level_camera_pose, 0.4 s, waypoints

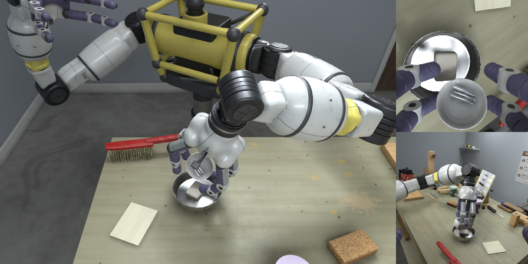R -358 361 956, 79 7 -60, -59 -13 -79, 202, tips 29 -117 235, 29 116 235, -29 116 235, -29 -116 235. L -7 687 633, -29 93 23, -82 -36 45, 67, tips 29 46 234, 29 -46 234, -29 -50 235, -29 50 235. Camera 1706, 0 65 76, 100 0 0
R411590489579507440441487421202t500500500i500500500m500500500r500500500 L498672408471593523418464545067t500500500i500500500m500500500r500500500

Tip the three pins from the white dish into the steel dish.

R410590489579507440441487421202 L497673406473587542412460526068m500527494r500472494
